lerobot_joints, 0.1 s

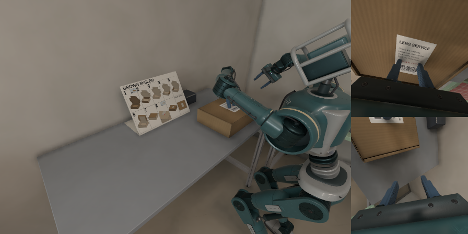R joints 145 64 -109 137 -87 83 -17, 383 -225 216, 61 -1 -80, 79 -1 61, 58. L joints 109 4 -104 70 -52 95 -119, 436 -19 107, -31 1 -95, -2 -100 -1, 41. Torso joints 268. Base. Camera -80 896 624, 65 -56 -52, -66 -75 -2
{"right_j1.pos": 144.7, "right_j2.pos": 63.8, "right_j3.pos": -109.1, "right_j4.pos": 137.1, "right_j5.pos": -87.5, "right_j6.pos": 82.7, "right_j7.pos": -17.4, "right_grip.pos": 53, "left_j1.pos": 109.2, "left_j2.pos": 4.5, "left_j3.pos": -104.1, "left_j4.pos": 69.9, "left_j5.pos": -51.9, "left_j6.pos": 94.8, "left_j7.pos": -118.7, "left_grip.pos": 37, "t1.pos": 268.2, "forward.pos": 0.0, "left.pos": 0.0, "turn_left.pos": 0.0}

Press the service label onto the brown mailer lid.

{"right_j1.pos": 144.8, "right_j2.pos": 63.8, "right_j3.pos": -109.1, "right_j4.pos": 137.1, "right_j5.pos": -87.4, "right_j6.pos": 82.8, "right_j7.pos": -17.4, "right_grip.pos": 53, "left_j1.pos": 109.9, "left_j2.pos": 4.9, "left_j3.pos": -103.7, "left_j4.pos": 71.0, "left_j5.pos": -51.4, "left_j6.pos": 95.1, "left_j7.pos": -117.9, "left_grip.pos": 37, "t1.pos": 268.1, "forward.pos": 0.0, "left.pos": 0.0, "turn_left.pos": 0.0}
